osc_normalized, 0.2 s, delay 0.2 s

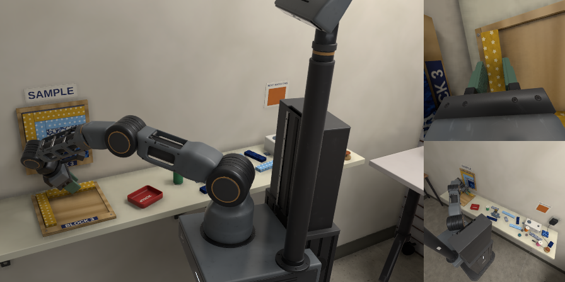R 474 -404 919, -53 -27 -80, -19 96 -20, 30. Base. Camera 434 944 1697, -29 -86 -42, -95 30 4

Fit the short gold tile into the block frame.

[0.001, -0.006, -0.001, 0.000, 0.000, 0.000, 0.04, 0.000, 0.000, 0.000]
